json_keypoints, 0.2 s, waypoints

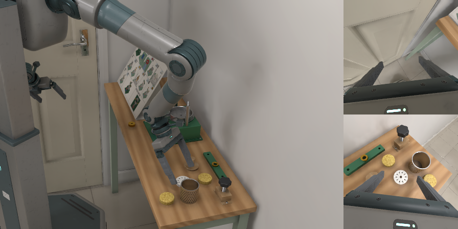R 195 -625 47, 4 -53 -85, -100 -7 0, 118. L 317 284 -12, 58 6 -81, 47 -84 27, 128. Base. Camera -865 -1281 1059, 71 48 -52, 59 -81 5
{"right": {"points": [190.4, -561.3, 148.8, 264.0, -619.7, 47.1, 126.1, -629.7, 47.0]}, "left": {"points": [247.5, 276.5, 86.1, 351.3, 221.4, 8.3, 282.4, 346.2, -31.3]}, "base": [0.0, 0.0, 0.000]}

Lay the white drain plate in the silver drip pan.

{"right": {"points": [188.6, -569.0, 133.4, 243.2, -628.8, 31.6, 143.2, -636.1, 31.6]}, "left": {"points": [246.9, 275.6, 85.7, 351.2, 221.4, 8.0, 282.2, 346.4, -31.0]}, "base": [0.4, 0.4, 0.000]}
